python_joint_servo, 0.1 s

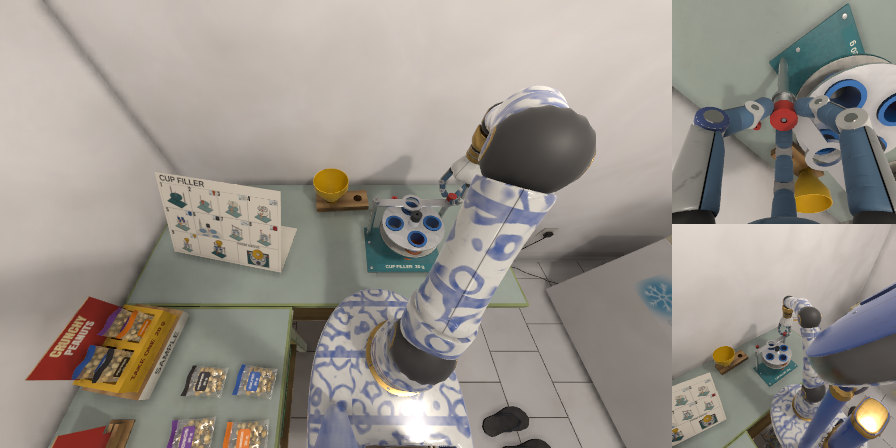R joints 20 24 -9 93 4 63 -146, 486 -209 228, 0 1 -100, -44 90 1, 24, tips 0 -20 147, 17 10 147, -17 10 147. Torso joints 589. Base. Camera 12 152 757, 57 1 -82, 1 -100 0
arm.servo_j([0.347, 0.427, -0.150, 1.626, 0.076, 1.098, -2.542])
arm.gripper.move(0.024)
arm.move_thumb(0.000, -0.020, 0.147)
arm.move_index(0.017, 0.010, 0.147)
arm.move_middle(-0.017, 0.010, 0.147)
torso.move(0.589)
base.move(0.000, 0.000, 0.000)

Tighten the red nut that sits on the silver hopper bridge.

arm.servo_j([0.256, 0.434, -0.271, 1.630, 0.135, 1.097, -2.120])
arm.gripper.move(0.006)
arm.move_thumb(0.000, -0.010, 0.141)
arm.move_index(0.004, 0.002, 0.138)
arm.move_middle(-0.003, 0.002, 0.139)
